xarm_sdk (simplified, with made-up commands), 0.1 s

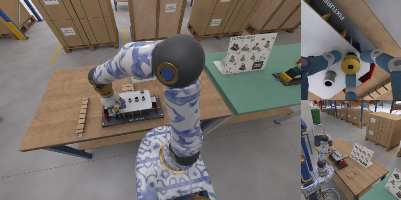R 343 278 160, 0 0 -100, -27 96 0, 35, tips 0 -25 146, 22 13 146, -22 13 147. Base. Camera 9 138 714, 54 -10 -83, -18 -98 0
arm.set_servo_cartesian([342.8, 278.1, 159.9, 179.8, -0.2, -164.5])
arm.set_gripper_position(208)
arm.move_thumb(0.0, -25.2, 146.4)
arm.move_index(21.7, 12.6, 146.5)
arm.move_middle(-22.4, 12.9, 146.9)
base.move(0.0, 0.0, 0.0)

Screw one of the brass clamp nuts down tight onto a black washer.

arm.set_servo_cartesian([343.1, 278.7, 159.5, 180.0, -0.2, -135.9])
arm.set_gripper_position(207)
arm.move_thumb(0.0, -24.7, 146.3)
arm.move_index(21.3, 12.6, 146.4)
arm.move_middle(-22.5, 12.9, 146.8)
